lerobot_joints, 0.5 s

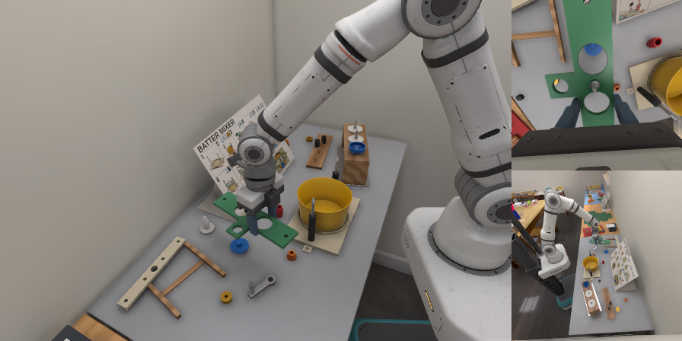R joints 5 24 115 0 41 34, 525 -37 170, -1 0 -100, -62 -78 0, 57. Torso joints 527. Base. Camera 468 514 741, 9 -80 -60, -100 -7 -7
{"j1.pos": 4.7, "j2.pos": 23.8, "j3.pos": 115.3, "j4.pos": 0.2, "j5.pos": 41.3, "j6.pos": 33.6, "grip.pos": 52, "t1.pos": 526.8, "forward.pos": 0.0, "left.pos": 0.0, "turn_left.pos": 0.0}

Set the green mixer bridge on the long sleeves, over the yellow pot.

{"j1.pos": 17.1, "j2.pos": 12.0, "j3.pos": 126.1, "j4.pos": -0.5, "j5.pos": 42.1, "j6.pos": -27.7, "grip.pos": 43, "t1.pos": 526.9, "forward.pos": 0.0, "left.pos": 0.0, "turn_left.pos": 0.0}
